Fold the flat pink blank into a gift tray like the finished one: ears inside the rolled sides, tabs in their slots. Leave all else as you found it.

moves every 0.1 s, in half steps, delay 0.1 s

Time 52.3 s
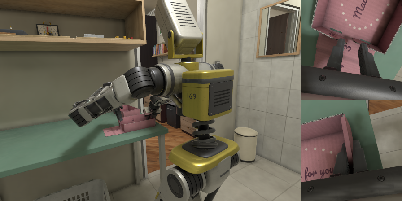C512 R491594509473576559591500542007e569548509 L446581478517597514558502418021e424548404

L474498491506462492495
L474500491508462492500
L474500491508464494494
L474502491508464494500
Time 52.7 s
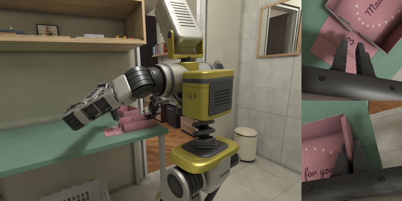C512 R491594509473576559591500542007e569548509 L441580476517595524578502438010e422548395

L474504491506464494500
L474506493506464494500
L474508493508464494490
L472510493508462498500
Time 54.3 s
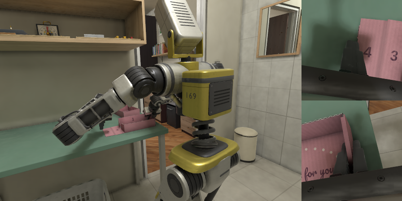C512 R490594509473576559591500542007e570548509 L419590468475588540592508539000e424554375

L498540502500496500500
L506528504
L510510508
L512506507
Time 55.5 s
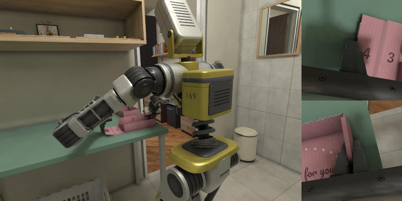C512 R490594509473576559591500542007e570548509 L420592468484588544590495543000e425555374

L514484509513502473500
L517490511511502477500
L519496511507502484500
L525508513504502490500
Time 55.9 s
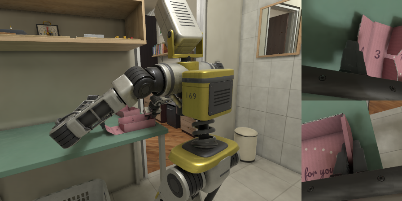C512 R490594509473576559591500542007e570548509 L422588469498586551588477541000e425554371

L529516515502502494500
L527500515502502492500
L523478515506500490500
L521468519512498489500
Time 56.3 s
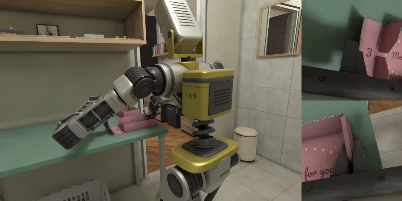C512 R490594509473577558591500542007e570548509 L427588472503585553587472540000e426556372

L519468523516496489510
L519474529520496491508
L520478533522494491509
L522486535520492497500
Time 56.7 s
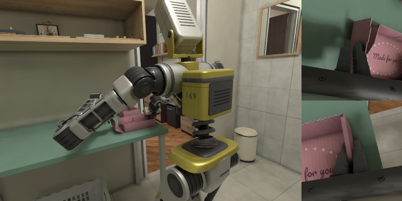C512 R490594509473577558591500542007e570548509 L432581476507577563584461538008e427557372

L522492537518492503513
L526502539514494505500
L528506537512494505509
L527514529
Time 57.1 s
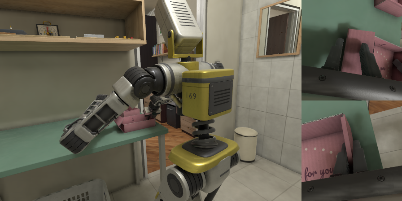C512 R490594509473577558591500542007e570548509 L437580483502569573582458537040e430561374

L523516519
L512514509
hold
hold
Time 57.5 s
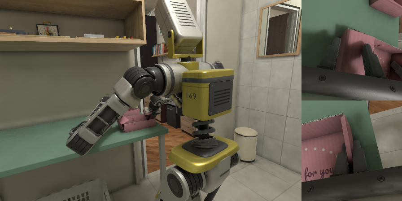C512 R490594509473577558591500542007e570548509 L441581487501567574582458538040e433565377

L498504502
L500506502498500502500
L506510506494500510500
L512514509491500520494
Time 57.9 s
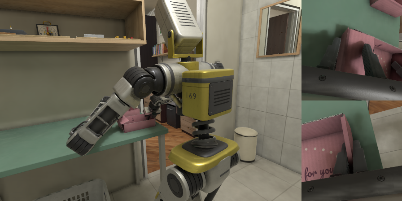C512 R490594509473577558591500542007e570548509 L442582487500568574583459538040e433565378

L514514509487500525500
L512516509487500525495
L506520506487500527500
L500526502487500527494
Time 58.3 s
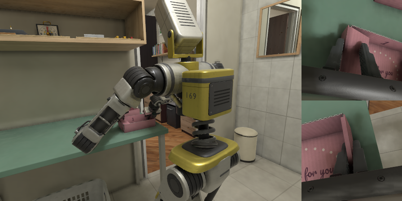C512 R490594509473577558591500542007e570548509 L445584488487572568589477541029e434567384

L498528502487500523500
L500530504489500519497
L500530504493500514500
L500528502494500510500
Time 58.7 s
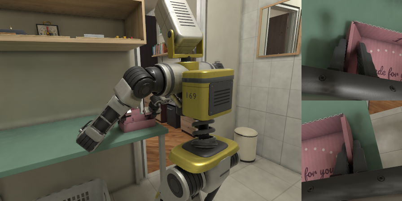C512 R490594509473577558591500542007e570548509 L445589488475574562591496542021e436568388

L498520500
L494512500498500500490
L490506498498500500491
L490504498
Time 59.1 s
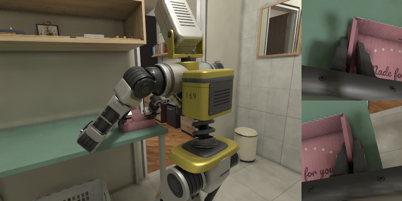C512 R490594509473577558591500542007e570548509 L444591488472574561591500542016e437569389

hold
hold
hold
L494504500498500500493
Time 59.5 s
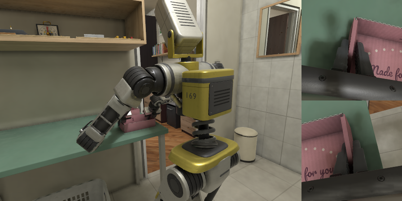C512 R490594509473577558591500542007e570548509 L444591488472574561591500542013e436569388

hold
hold
hold
L498510502
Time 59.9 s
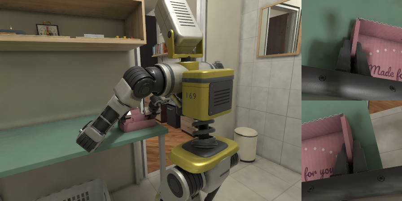C512 R490594509473577558591500542007e570548509 L443591487472574561591500542006e436569388

L498518502
L500528502e498500494
L500536502e492494492
L500538502e492494494
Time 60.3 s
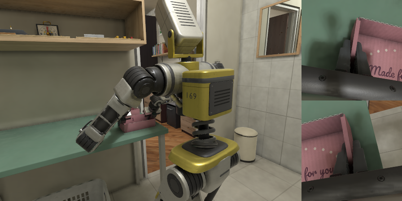C512 R490594509473577558591500542007e570548509 L443592487471573561590500543007e436568388

hold
hold
hold
hold
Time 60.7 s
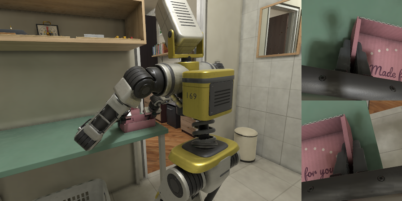C512 R491594509473577558591500542007e569548509 L443593487471574560590500543007e434567388

R496512504508500504510e496496502 L500518504500502500507
R494498502508500504517e488478509 L502502504502502500518
R494478500506500504500e487464513 L504482502502502498500
R496456496504500504504e487454515 L506460500500502498521
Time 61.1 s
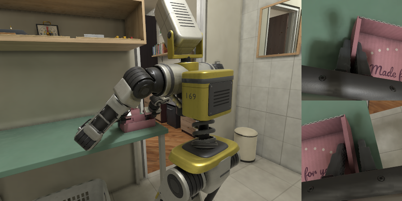C512 R490593509473577558591500542024e569546511 L443593487471575559590501543007e434567389

R504436492496500498500e493454514 L504434492494502496500
R511424487490500494503e501456514 L501424482488502493500
R530418491486500497500 L487418471488500491503
R550420496484500499500 L472422459487500489505
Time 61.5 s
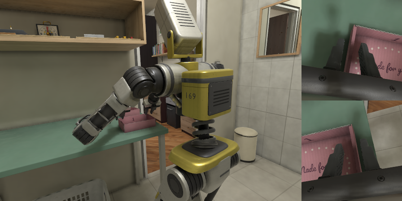C512 R492579507474580555591500542031e567536514 L444579485475580555591499542031e431563392

R566428503484500501500 L458428452489500488500
R568438507486500501500 L452438452491500488500
R558452505488500501500 L458452460494500490500
R542466504492500500503 L471466469496500492500
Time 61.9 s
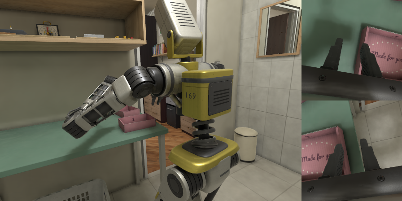C512 R505564507474585546591505542031e580529517 L435564475482585549591495542033e425554389

R522484503496500500500 L483484485
R508496502498500500500 L494496496
hold
L500502500
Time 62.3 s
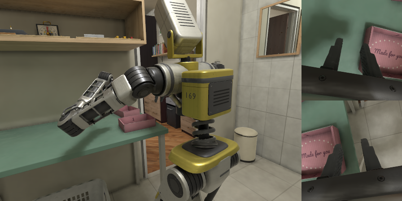C512 R509561508473586543590507542034e587526517 L432560472484586548590493542033e422551387

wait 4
R500500498 L502502498
hold
L500500500
hold
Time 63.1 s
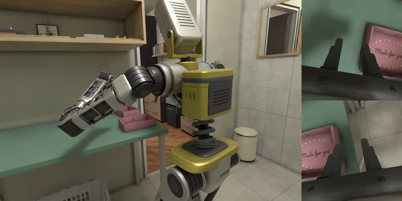C512 R509561507474586543590507542034e587526517 L432561472484586548590493542033e422551386

R500500500
hold
hold
R500500500
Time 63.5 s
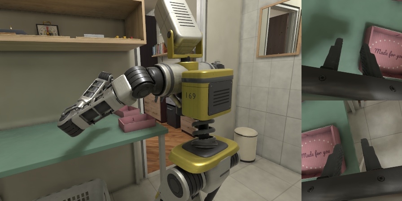C512 R509561507473586543590507542034e587526517 L432561472484586548590493542033e422551386

hold
hold
hold
hold
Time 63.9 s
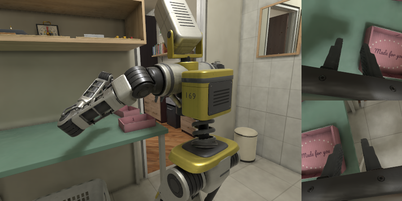C512 R509561507473586543590507542034e587526517 L432561472484586548590493542033e422551386

done
